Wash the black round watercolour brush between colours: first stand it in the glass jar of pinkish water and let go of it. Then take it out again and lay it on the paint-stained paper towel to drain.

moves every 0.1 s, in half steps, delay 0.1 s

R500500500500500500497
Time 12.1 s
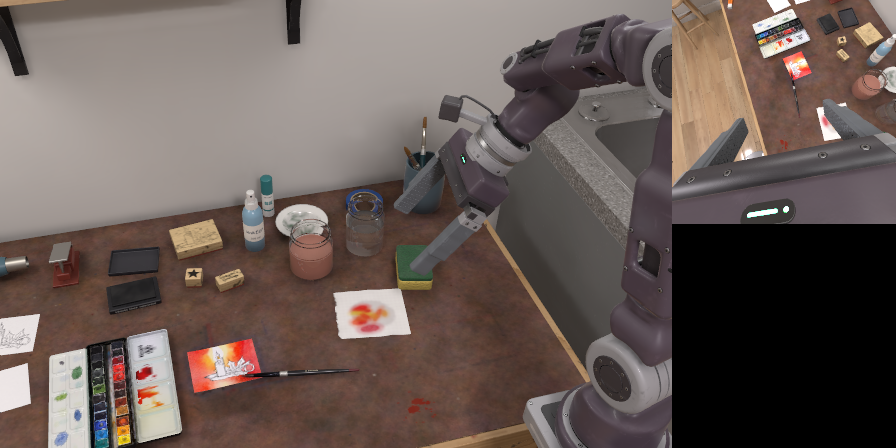C541 R524661430444583497489496599110e576571384

R490514502
R475536508499500503484
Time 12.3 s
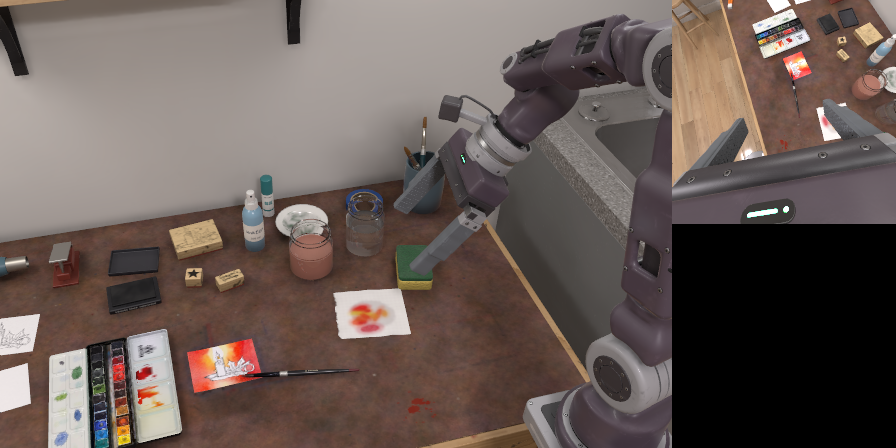C541 R524661430444582497489496599110e576571384

R461562512498502505500
R454582515497502508474
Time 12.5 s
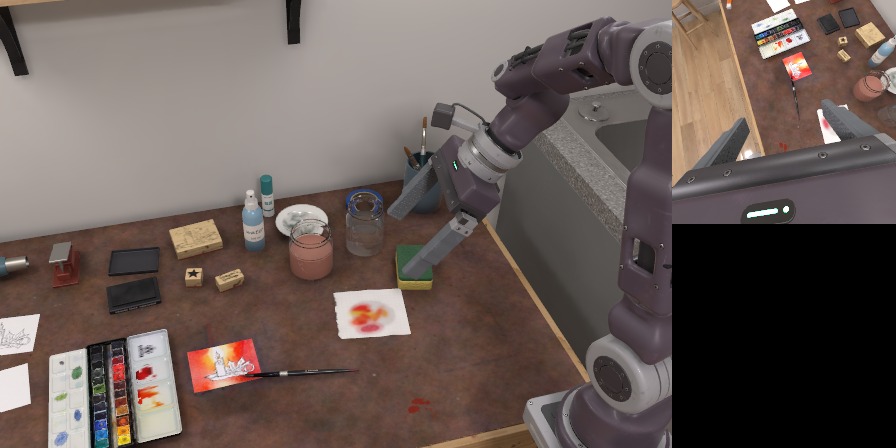C541 R521666431443582496489497599096e574572387

R454596515498502510500
R457602516500502509486
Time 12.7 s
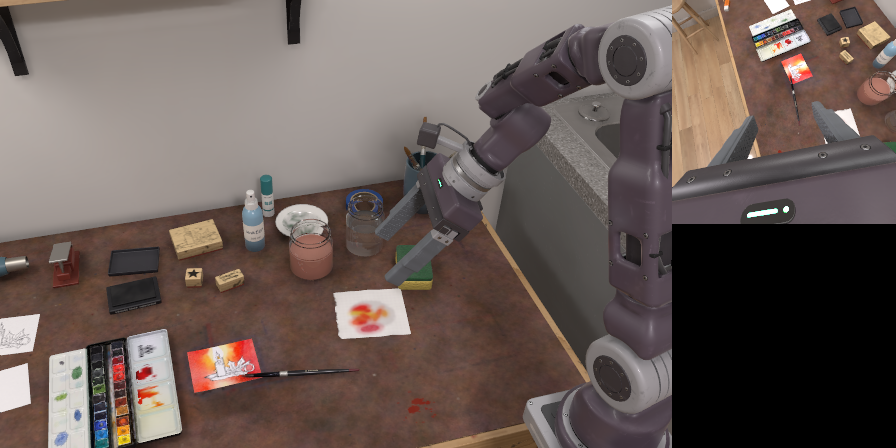C541 R516674433440580496489498599080e570574394

R462604514499502507500
R464606513499502507487
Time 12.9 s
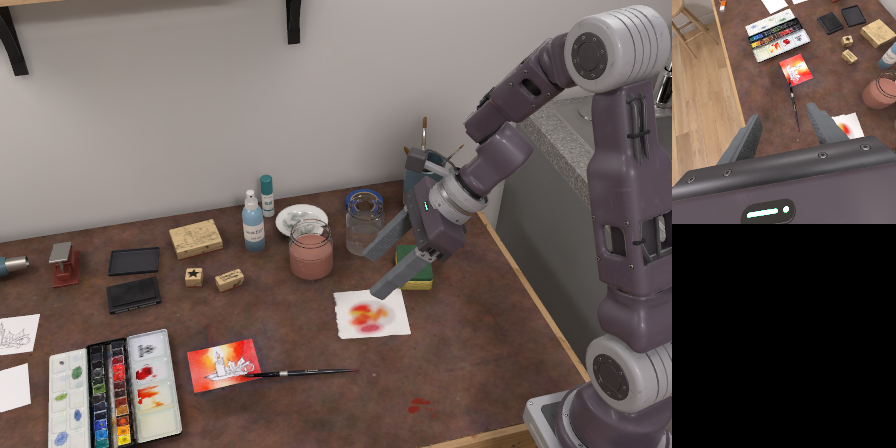C541 R512685434438578496490498599066e566579405

R468606511499502507500
R468610513499502507486
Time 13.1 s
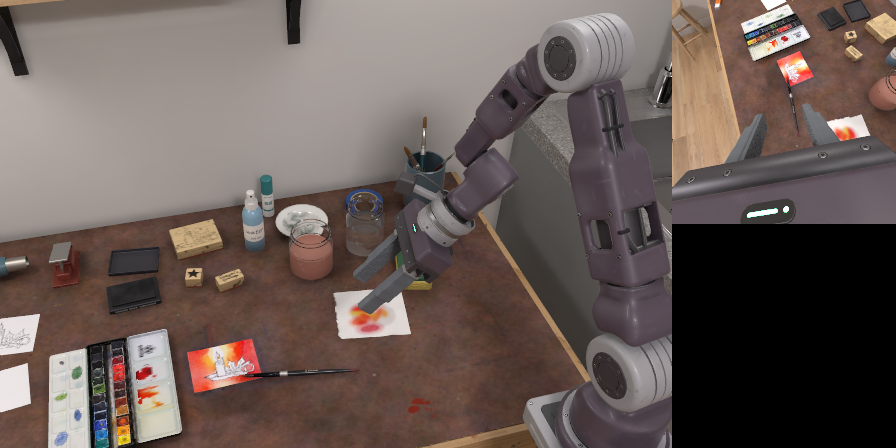C541 R508695435436577495491498600053e563585416

R472606511499502507500
R473604508499500507495
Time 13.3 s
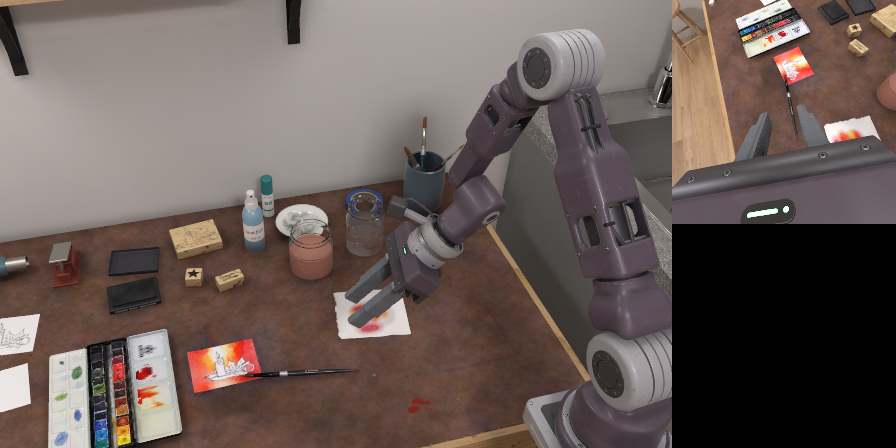C541 R505706436434575495491499600039e561594427

R475596508499502507500
R478584506498502505500
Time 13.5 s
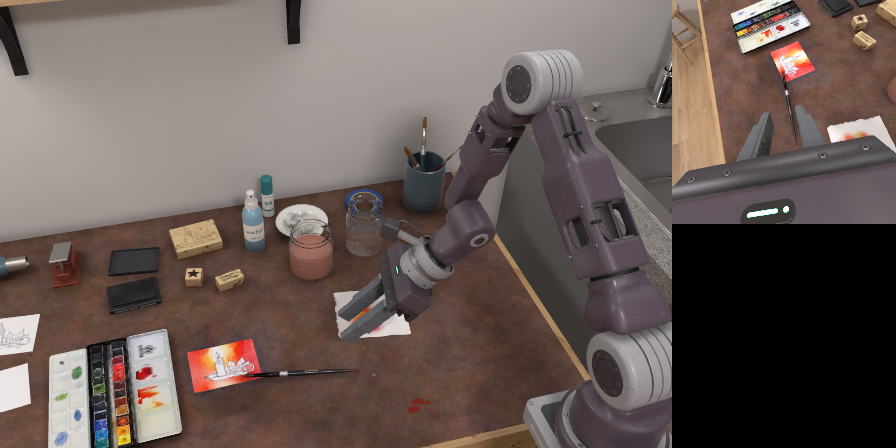C541 R502717437433574495491499600034e560605436

R482570504498502505500
R486556502500500504500
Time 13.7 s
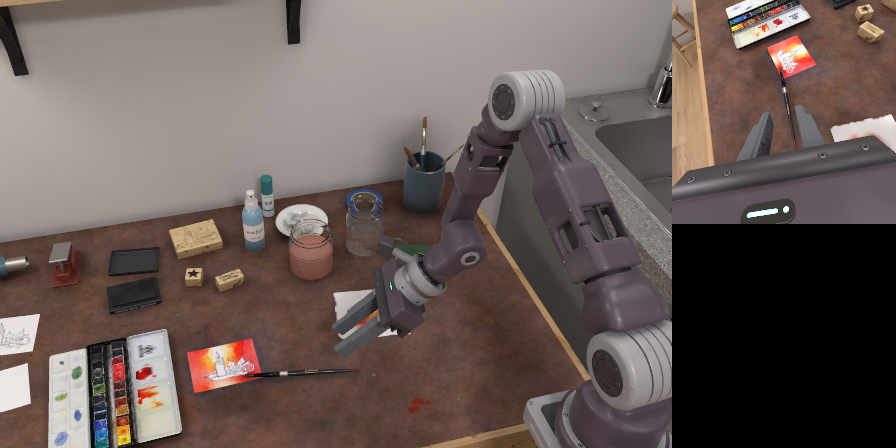C541 R500725437431572494492500600034e558614442

R489536501500500504500
hold
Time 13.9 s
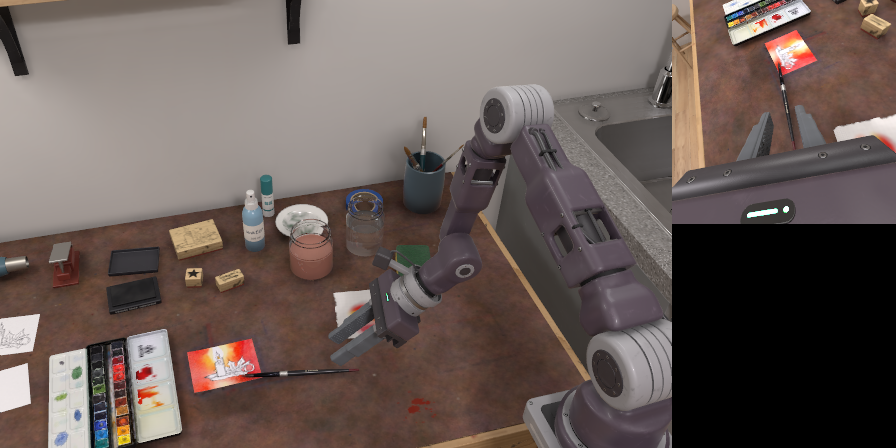C541 R499730437430571494492500600034e557621445

hold
hold
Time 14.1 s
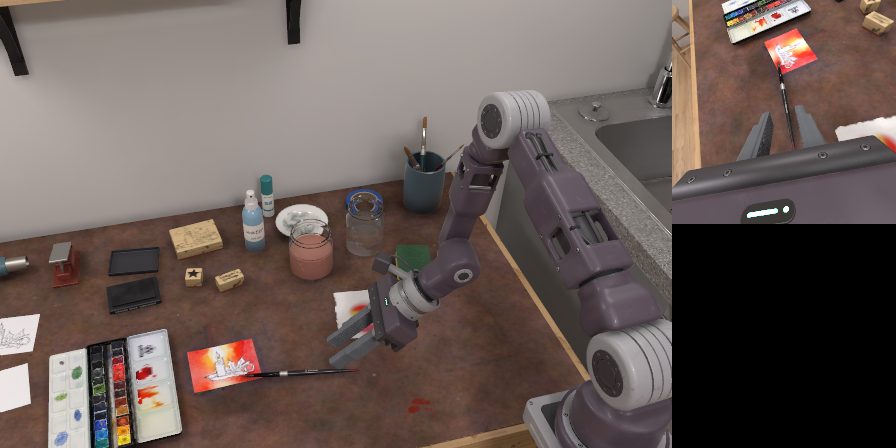C541 R499731437429571494492500600034e557624446

R490520502500502500500
R481538502
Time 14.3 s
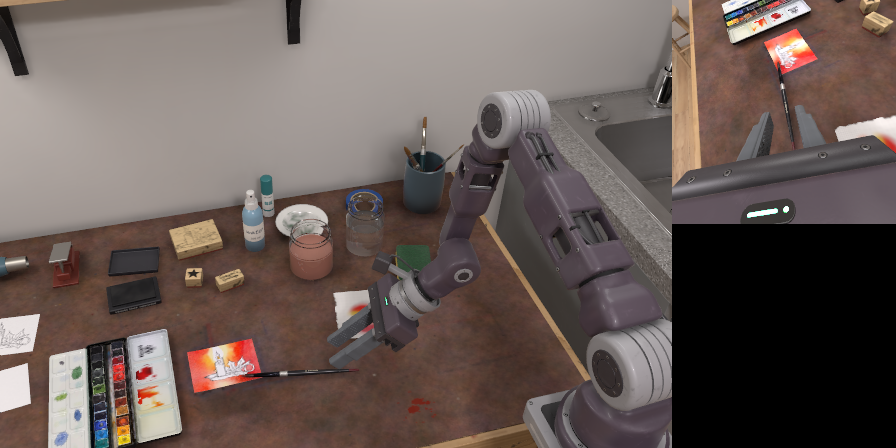C541 R499731437429571494492500600034e557624446

R477546502
R481542502
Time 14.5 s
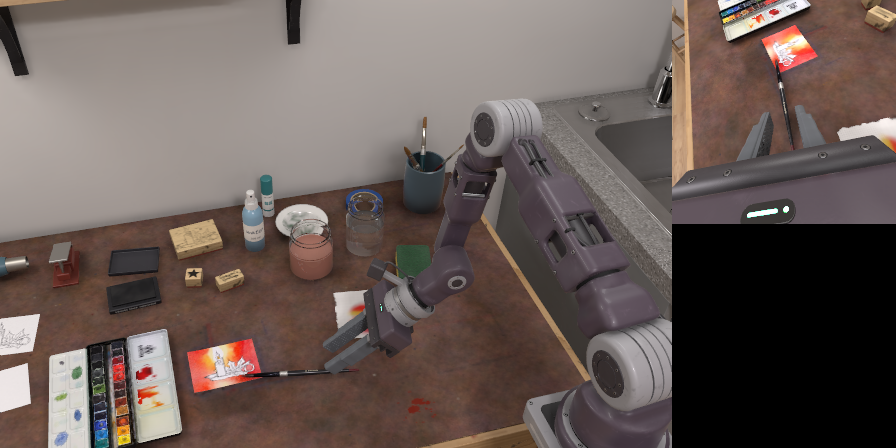C541 R496736438429571495493500600034e555628447

R486532502
R491524500
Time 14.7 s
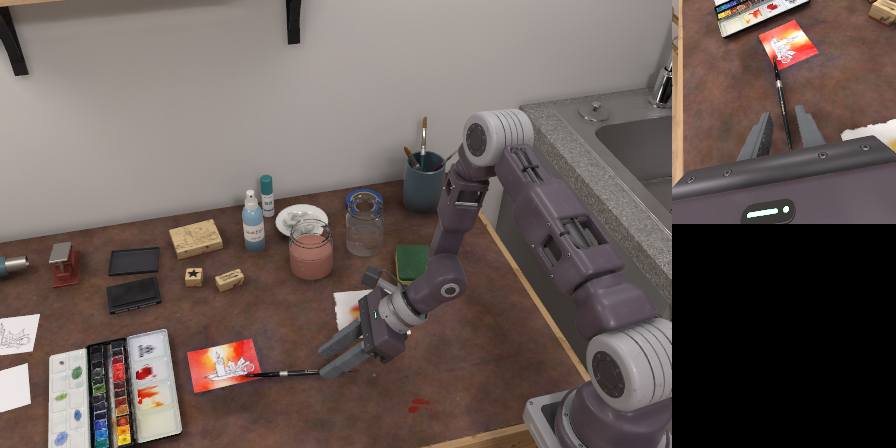C541 R494740438429571494493500600034e553632448

hold
R498504501
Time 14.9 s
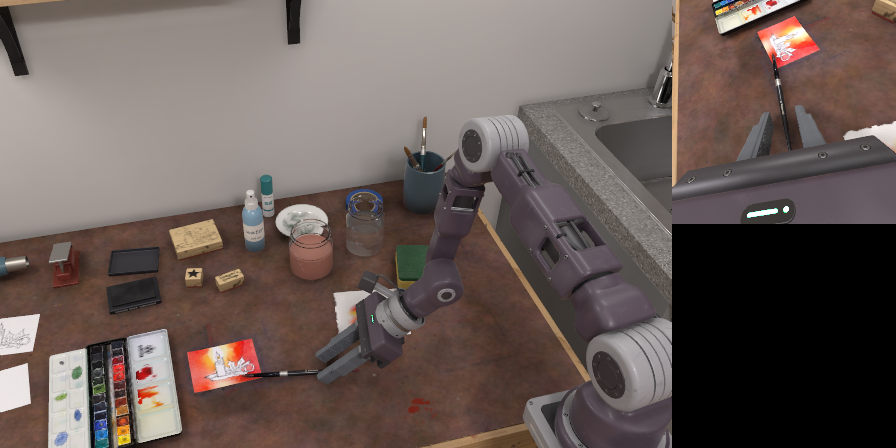C541 R494742438429571494493500600034e552635448

hold
R500500500500500500466
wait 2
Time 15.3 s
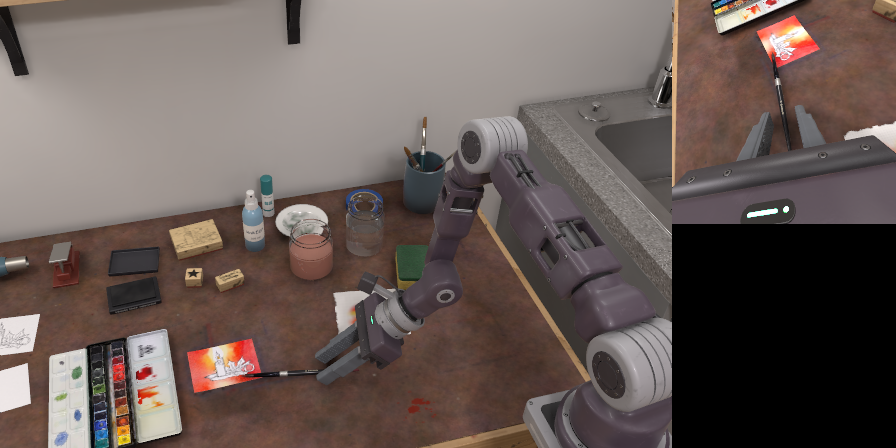C541 R493742438429571495493500600034e552635448

hold
hold
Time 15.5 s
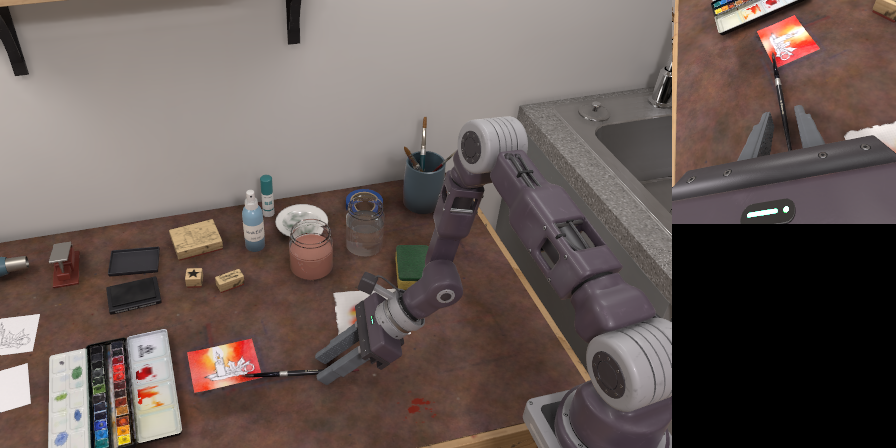C541 R493742438429571495493500600021e552635448

hold
hold
